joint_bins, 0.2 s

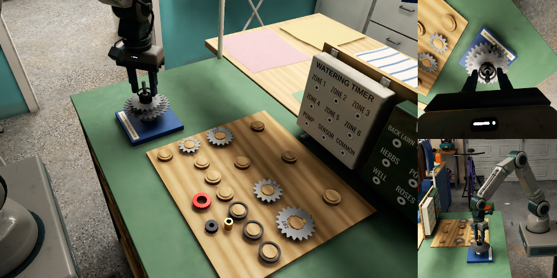R joints -24 22 9 109 -4 48 -7, 459 243 978, 0 1 -100, -67 74 0, 43. Torso joints 517. Base. Camera 230 -464 1461, 39 63 -67, 86 -51 1

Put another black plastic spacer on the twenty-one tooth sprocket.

128 129 128 129 128 126 128 77 128 128 128 128
